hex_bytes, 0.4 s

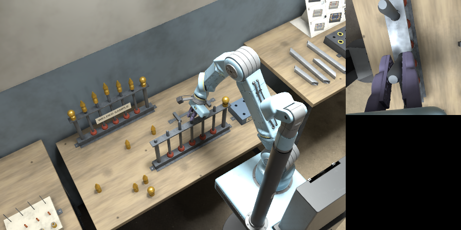R 7 1302 1005, -41 88 -25, -52 0 86, 13. Base. Camera 1562, -4 79 61, 100 6 0

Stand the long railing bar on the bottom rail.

7FF8047FF8097FC7F69B5800800800
